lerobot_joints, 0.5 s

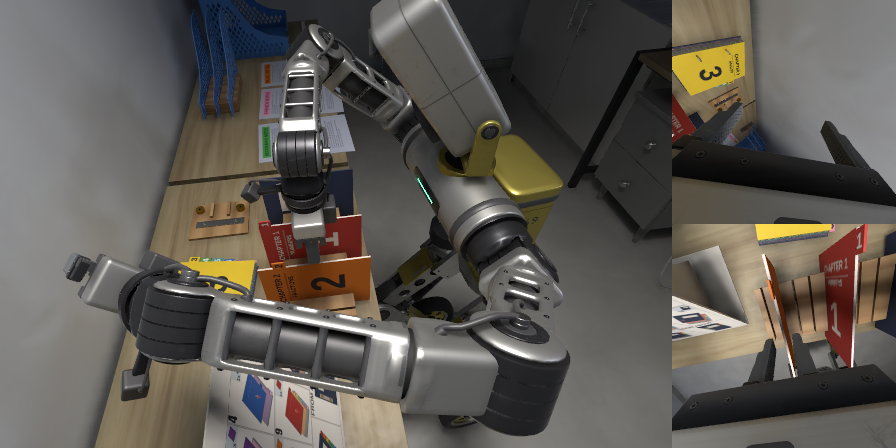R joints 132 1 -102 85 -47 86 84, 349 71 198, 0 0 -100, -11 -99 0, 25. L joints -43 140 52 72 -19 47 -105, 600 163 331, 53 -69 -49, 64 -6 77, 110. Torso joints 242. Base. Camera 382 503 728, -12 -67 -74, -97 23 -5
{"right_j1.pos": 132.4, "right_j2.pos": 1.0, "right_j3.pos": -101.5, "right_j4.pos": 84.6, "right_j5.pos": -46.6, "right_j6.pos": 85.8, "right_j7.pos": 84.0, "right_grip.pos": 22, "left_j1.pos": -42.8, "left_j2.pos": 140.3, "left_j3.pos": 52.4, "left_j4.pos": 71.7, "left_j5.pos": -19.5, "left_j6.pos": 47.3, "left_j7.pos": -104.7, "left_grip.pos": 100, "t1.pos": 241.7, "forward.pos": 0.0, "left.pos": 0.0, "turn_left.pos": 0.0}

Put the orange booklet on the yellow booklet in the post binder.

{"right_j1.pos": 129.5, "right_j2.pos": 0.8, "right_j3.pos": -104.0, "right_j4.pos": 89.1, "right_j5.pos": -49.6, "right_j6.pos": 80.2, "right_j7.pos": 86.1, "right_grip.pos": 22, "left_j1.pos": -42.8, "left_j2.pos": 140.3, "left_j3.pos": 52.4, "left_j4.pos": 71.7, "left_j5.pos": -19.5, "left_j6.pos": 47.3, "left_j7.pos": -104.7, "left_grip.pos": 100, "t1.pos": 241.7, "forward.pos": -0.2, "left.pos": -0.1, "turn_left.pos": 0.0}
